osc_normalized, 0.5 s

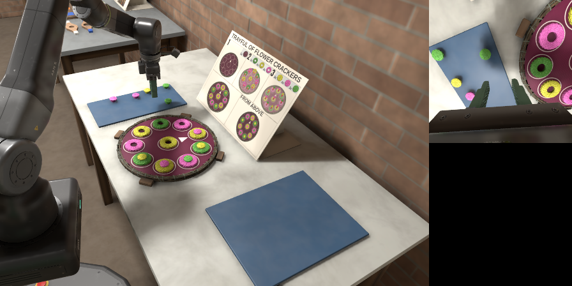R 429 492 91, 0 0 -100, -1 -100 0, 44. Base. Camera 331 -606 739, 23 74 -63, 96 -26 4

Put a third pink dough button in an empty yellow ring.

[-0.330, 0.523, -0.145, 0.000, 0.000, 0.000, 0.19, 0.000, 0.000, 0.000]
